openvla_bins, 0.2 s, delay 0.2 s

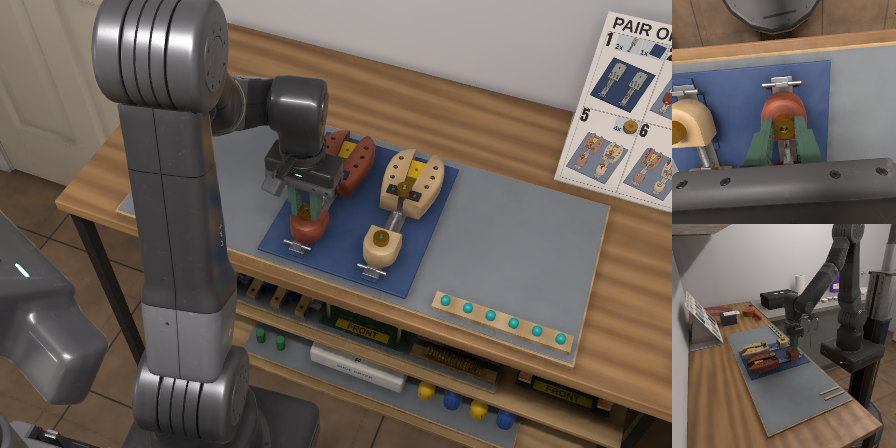R -48 -24 1186, 0 62 78, -93 -29 23, 22. Base. Camera 993, 0 -63 -78

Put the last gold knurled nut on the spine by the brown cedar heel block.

128 128 128 128 141 145 0 128 128 128
